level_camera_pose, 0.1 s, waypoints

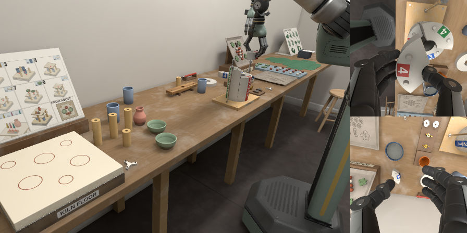R 495 185 1669, 0 100 0, -46 0 -89, 49, tips 0 -35 144, 23 33 146, 0 33 146, -23 33 146. L 432 252 1331, 4 100 -1, -75 4 66, 35, tips 0 26 144, 23 -23 146, 0 -26 147, -23 -23 146. Base. Camera 536, 2 44 90, 100 -5 0
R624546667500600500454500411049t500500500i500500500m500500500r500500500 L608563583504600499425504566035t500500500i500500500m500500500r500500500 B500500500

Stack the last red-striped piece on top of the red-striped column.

R624546667500600500454500411050t500500501 L606572582504600500424503565019t500484495i500508498m500513496r500509498
